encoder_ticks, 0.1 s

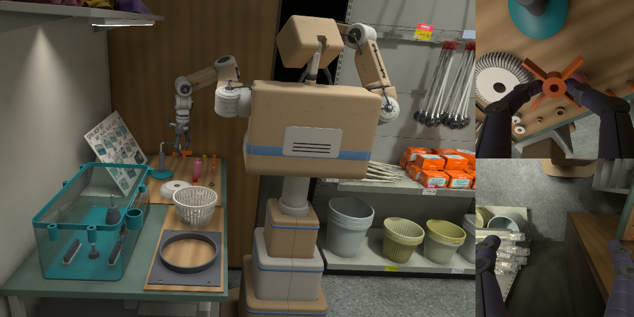R joints 155 -12 -144 65 -68 83 59, 390 -119 474, 0 0 -100, 0 100 0, 126, tips 0 -74 146, 0 74 147. L joints 109 -4 113 111 63 8 -41, 316 472 143, 1 0 -100, 90 -44 1, 22, tips 0 19 145, 0 -20 146. Torso joints 523. Base. Camera -1168 314 711, 93 -6 -37, -4 -100 7
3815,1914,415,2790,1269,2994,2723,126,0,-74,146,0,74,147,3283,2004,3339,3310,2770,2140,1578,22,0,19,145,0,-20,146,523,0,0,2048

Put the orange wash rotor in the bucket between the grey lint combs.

3815,1915,416,2790,1269,2993,2724,126,0,-74,146,0,74,147,3308,2021,3297,3403,2779,2144,1567,8,0,7,141,0,-1,139,523,0,0,2048
